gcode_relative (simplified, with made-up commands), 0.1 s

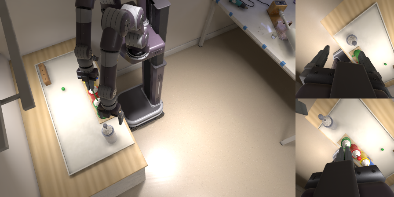R 375 248 1179, 17 23 -96, 81 -59 1, 7. L 345 459 1161, 12 11 -99, 69 -72 1, 94. Base. Camera 362 883 2101, -22 -42 -88, -89 46 0

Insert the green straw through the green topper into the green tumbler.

T1 G91 G1 X0.1 Y-0.7 Z-0.1 A0.0 B0.0 C0.0 S7.2
